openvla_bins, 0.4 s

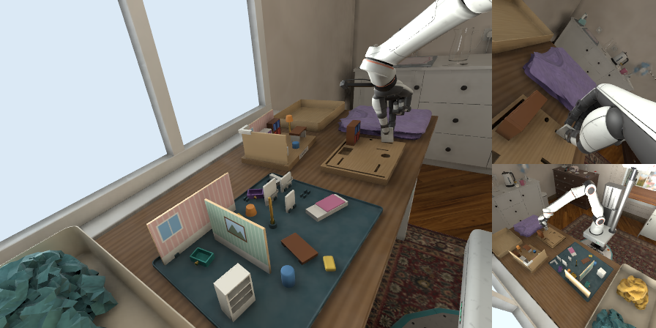R 519 -133 945, 27 88 38, 59 -47 66, 1, tips 21 56 176, 34 78 178, 8 78 178, -15 61 79, -31 59 72. Base. Camera 486, -14 -87 -47

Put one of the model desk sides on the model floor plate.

129 130 131 128 128 128 0 128 128 128 128 128 128 128 128 128 128 128 128 128 128 128 128 128 128
